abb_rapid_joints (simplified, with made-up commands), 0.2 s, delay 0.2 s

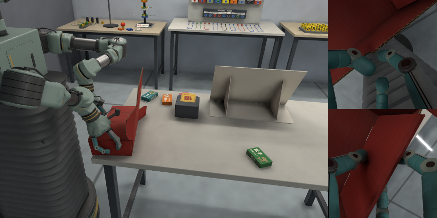R joints 102 29 -127 122 -145 68 -10, 490 -121 825, 40 7 -91, 16 -99 0, 39, tips 0 -33 147, 22 13 146, -22 12 146. L joints 85 18 -96 125 -134 89 -6, 362 -29 854, 7 -24 -97, 1 -97 24, 9, tips 0 0 147, 16 -9 108, -17 -10 109. Torso joints 317. Base. Camera 808 -880 1469, -12 86 -50, 99 15 1
T_ROB_R: MoveAbsJ [102.3,28.5,-127.4,121.8,-144.8,67.9,-10.2], v10, fine, tool0;
T_ROB_R: g_MoveTo 39.4;
T_ROB_R: Set_thumb [0.0,-32.8,146.6];
T_ROB_R: Set_index [22.0,12.6,145.9];
T_ROB_R: Set_middle [-21.6,12.3,146.1];
T_ROB_L: MoveAbsJ [84.8,17.9,-96.1,125.0,-133.5,89.3,-6.0], v10, fine, tool0;
T_ROB_L: g_MoveTo 9.3;
T_ROB_L: Set_thumb [0.0,0.0,146.8];
T_ROB_L: Set_index [16.3,-9.2,108.1];
T_ROB_L: Set_middle [-16.5,-9.8,108.7];
Set_torso [317.1];
Set_base [0.0,0.0,0.0];

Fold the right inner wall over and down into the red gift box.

T_ROB_R: MoveAbsJ [102.3,28.5,-127.4,121.7,-144.9,67.9,-10.2], v10, fine, tool0;
T_ROB_R: g_MoveTo 40.3;
T_ROB_R: Set_thumb [0.0,-32.6,146.5];
T_ROB_R: Set_index [22.3,12.5,145.9];
T_ROB_R: Set_middle [-22.2,12.6,146.2];
T_ROB_L: MoveAbsJ [84.0,18.0,-96.0,118.7,-131.7,87.4,-9.4], v150, fine, tool0;
T_ROB_L: g_MoveTo 10.0;
T_ROB_L: Set_thumb [0.0,0.2,146.8];
T_ROB_L: Set_index [16.1,-9.4,108.6];
T_ROB_L: Set_middle [-16.3,-9.5,109.0];
